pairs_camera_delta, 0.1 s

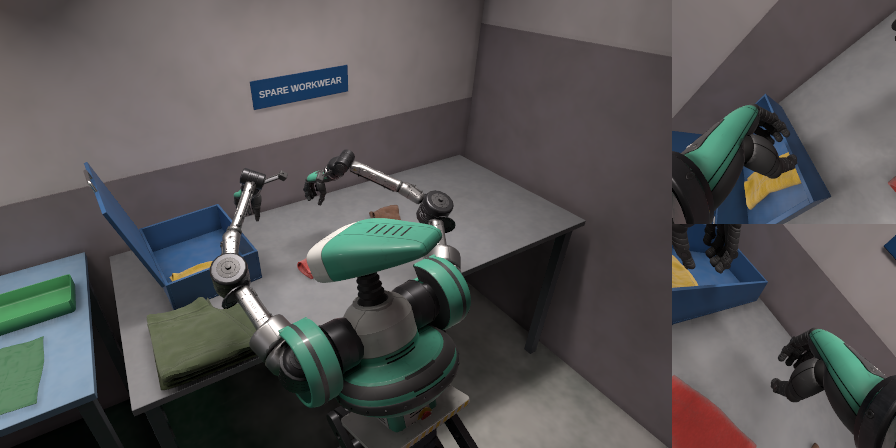R -76 -89 1595, -7 79 61, -78 -42 46, 30, tips 15 24 125, 21 69 125, 4 69 125, -13 70 122, -27 72 109. L -278 -34 1509, 2 81 58, 45 51 -73, 30, tips 15 -24 124, 21 -70 126, 4 -69 125, -13 -70 122, -28 -72 109. Base. Camera 1003, -4 -84 -55

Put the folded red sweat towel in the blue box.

R: position x=-1 y=+0 z=+0 grip=-1 thumb thumb_x=+0 thumb_y=+0 thumb_z=+0 index index_x=+0 index_y=-1 index_z=+0 middle middle_x=+0 middle_y=+0 middle_z=+0 ring ring_x=+0 ring_y=+0 ring_z=+0 little little_x=+0 little_y=+0 little_z=+0 | L: position x=-1 y=+0 z=+0 grip=-1 thumb thumb_x=+0 thumb_y=+1 thumb_z=+0 index index_x=+0 index_y=-1 index_z=-1 middle middle_x=+0 middle_y=-1 middle_z=+0 ring ring_x=+0 ring_y=+0 ring_z=+0 little little_x=+0 little_y=+0 little_z=+0 | base forward=-6 left=-53 turn_left=+0.0
